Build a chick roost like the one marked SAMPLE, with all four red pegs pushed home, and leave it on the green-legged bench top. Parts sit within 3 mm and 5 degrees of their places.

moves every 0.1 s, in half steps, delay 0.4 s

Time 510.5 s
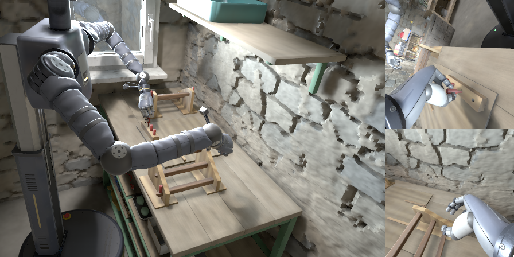C531 R539668500477584550591500542036t515521624i524573625m507572625r490540566l479539560e459633425 L462702609534594499505500600002t515466624i516443626m506456567r490459559l478459554e396608664

hold
hold
hold
L502496480500498500500
L503492458500494498500
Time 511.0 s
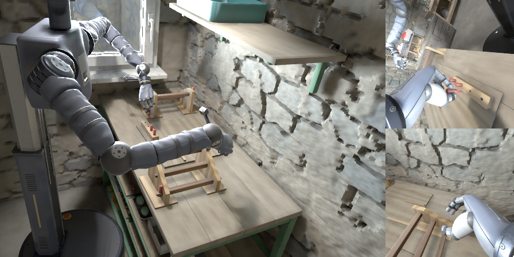C531 R539668500477584550591500542036t515521624i524573625m507572625r490540566l479539560e459633425 L462692609534594499505500600002t515466624i516443626m506456567r490459559l478459554e392603665

L505488439502490498500
L506484423502490498500e530512498
L509480413500488498500e544516494
L509478409500488498500e549526490
L506480407500488498500
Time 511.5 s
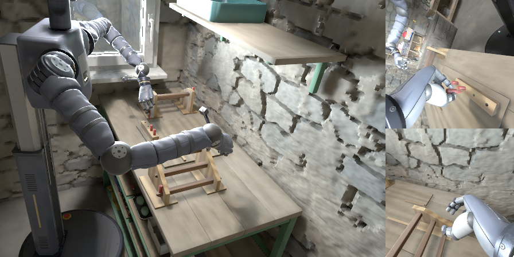C531 R539668500477584550591500542036t515521624i524573625m507572625r490540566l479539560e459633425 L463691603534594500502500600002t515466624i516443626m506456567r490459559l478459554e393604665

L508480407500486498500
L508480407500484498500
L508478407500486498500
L511478409500486498500
L511480409500486498500
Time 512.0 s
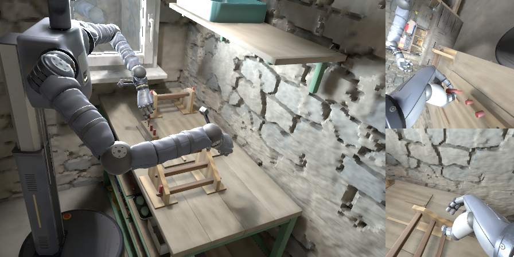C531 R539668500477584550591500542036t515521624i524573625m507572625r490540566l479539560e459633425 L465686579536593504491499600002t515466624i516443626m506456567r490459559l478459554e405611663

L508480407500486498500
L506480407502486496500e582560419
L506480407502488496500
L509480409500488498500
L509480409500488498500
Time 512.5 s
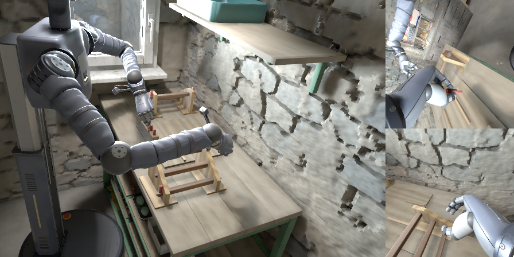C531 R539668500477584550591500542036t515521624i524573625m507572625r490540566l479539560e459633425 L468680554537593509478499598002t515466624i516443626m506456567r490459559l478459554e424628652

L508480407502488498500
L508480407502486498500
L509482409500486498500
L508500421500490498500
L509520439500492498500e513512433
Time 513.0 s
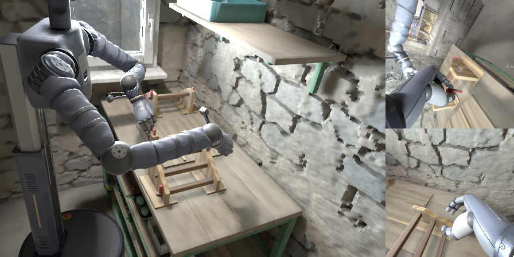C531 R539668500477584550591500542036t515521624i524573625m507572625r490540566l479539560e459633425 L470675528537592514466499594002t515466624i516443626m506456567r490459559l478459554e444643626

L507532467
L505532492
L502520502500500498500
L500506502
hold
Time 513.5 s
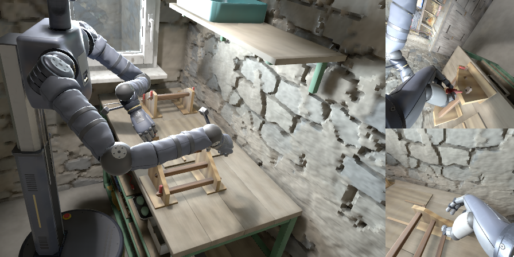C531 R539668499477584550591500542036t515521624i524573625m507572625r490540566l479539560e459633425 L473675507536591519456499590002t515466624i516443626m506456567r490459559l478459554e453648599

hold
hold
L500504502498500500500
L500508504t501493499i501509497m500500499r500499500
L500508504
